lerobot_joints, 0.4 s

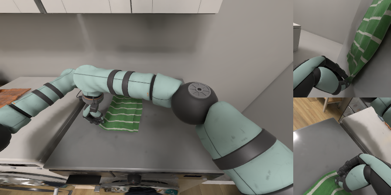R joints 121 5 -80 54 134 -88 6, 488 193 115, 0 -37 -93, -4 93 -37, 0, tips 14 37 102, 18 48 104, 3 46 104. L joints 78 60 -49 71 141 -61 -64, 692 183 116, 40 -29 -87, -4 94 -34, 0, tips 13 -36 103, 18 -48 104, 3 -47 104. Torso joints 121. Base. Head 0 24. Camera 246 2 468, 75 0 -66, 0 -100 0
{"right_j1.pos": 121.0, "right_j2.pos": 5.1, "right_j3.pos": -79.8, "right_j4.pos": 53.7, "right_j5.pos": 133.7, "right_j6.pos": -88.1, "right_j7.pos": 6.4, "right_grip.pos": 0, "right_thumb_x.pos": 13.9, "right_thumb_y.pos": 36.5, "right_thumb_z.pos": 102.2, "right_index_x.pos": 17.9, "right_index_y.pos": 47.5, "right_index_z.pos": 104.1, "right_middle_x.pos": 3.4, "right_middle_y.pos": 46.1, "right_middle_z.pos": 103.6, "left_j1.pos": 78.5, "left_j2.pos": 59.8, "left_j3.pos": -48.5, "left_j4.pos": 71.2, "left_j5.pos": 141.0, "left_j6.pos": -61.5, "left_j7.pos": -64.0, "left_grip.pos": 0, "left_thumb_x.pos": 12.8, "left_thumb_y.pos": -35.5, "left_thumb_z.pos": 102.6, "left_index_x.pos": 17.5, "left_index_y.pos": -47.5, "left_index_z.pos": 104.5, "left_middle_x.pos": 3.4, "left_middle_y.pos": -47.1, "left_middle_z.pos": 104.5, "t1.pos": 120.7, "forward.pos": 0.0, "left.pos": 0.0, "turn_left.pos": 0.0, "pan.pos": 0.1, "tilt.pos": 24.1}

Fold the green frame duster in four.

{"right_j1.pos": 120.8, "right_j2.pos": 5.3, "right_j3.pos": -79.4, "right_j4.pos": 54.1, "right_j5.pos": 133.2, "right_j6.pos": -87.2, "right_j7.pos": 6.1, "right_grip.pos": 0, "right_thumb_x.pos": 13.9, "right_thumb_y.pos": 41.0, "right_thumb_z.pos": 100.7, "right_index_x.pos": 17.4, "right_index_y.pos": 43.0, "right_index_z.pos": 103.2, "right_middle_x.pos": 3.5, "right_middle_y.pos": 46.4, "right_middle_z.pos": 103.7, "left_j1.pos": 78.4, "left_j2.pos": 59.8, "left_j3.pos": -48.4, "left_j4.pos": 70.9, "left_j5.pos": 141.3, "left_j6.pos": -61.9, "left_j7.pos": -64.3, "left_grip.pos": 0, "left_thumb_x.pos": 12.9, "left_thumb_y.pos": -35.1, "left_thumb_z.pos": 102.7, "left_index_x.pos": 17.4, "left_index_y.pos": -46.7, "left_index_z.pos": 104.0, "left_middle_x.pos": 3.4, "left_middle_y.pos": -47.2, "left_middle_z.pos": 104.4, "t1.pos": 120.7, "forward.pos": 0.0, "left.pos": -0.1, "turn_left.pos": 0.0, "pan.pos": 0.2, "tilt.pos": 24.0}
